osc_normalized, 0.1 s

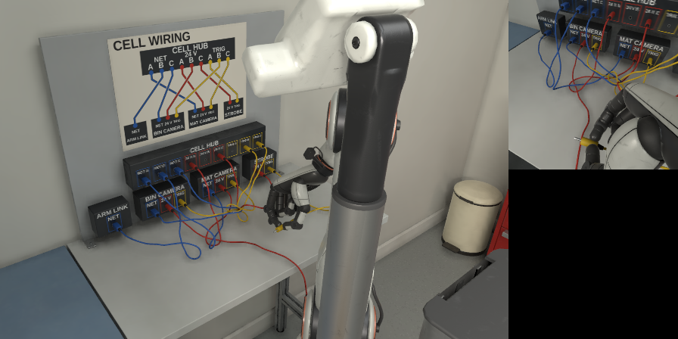R 419 -189 74, -27 43 -86, 96 12 -24, 0, tips 24 52 154, 26 79 157, 9 64 91, -15 60 81, -31 59 73. Base. Camera -288 468 772, 69 -55 -47, -62 -79 1

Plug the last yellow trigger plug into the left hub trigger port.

[0.016, -0.020, 0.011, -0.053, 0.117, -0.131, 1.00, -0.001, 0.016, -0.008, 0.000, -0.008, -0.006, 0.000, -0.001, -0.010, 0.000, 0.000, 0.000, 0.000, 0.000, 0.000, 0.000, 0.000, 0.000]
